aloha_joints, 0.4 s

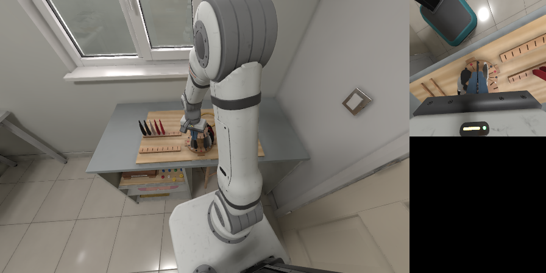R joints -2 16 130 1 35 39, 444 12 174, -1 1 -100, 61 79 0, 2. Torso joints 516. Base. Head -20 52. Camera -5 124 760, 58 -22 -78, -35 -94 0
[-0.027, 0.277, 2.260, 0.012, 0.617, 0.674, 0.02, 0.516, 0.000, 0.000, 0.000, -0.355, 0.902]

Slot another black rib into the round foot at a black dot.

[-0.020, 0.309, 2.254, 0.012, 0.591, 0.666, 0.00, 0.516, 0.000, 0.000, 0.000, -0.354, 0.902]
